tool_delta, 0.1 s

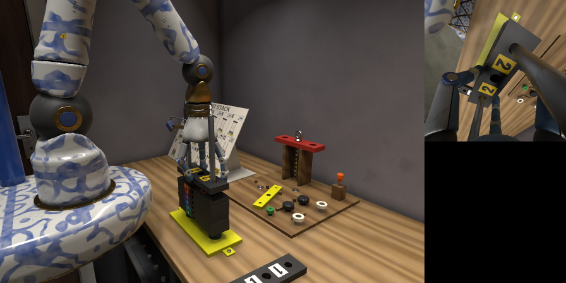R -36 269 642, -1 100 -2, 86 2 50, 80, tips 0 -31 149, 44 29 148, -52 32 150. Base. Camera 431, -1 28 96, 100 3 0

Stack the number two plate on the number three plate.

R500499511500500500485t500533485i496475497m506476499
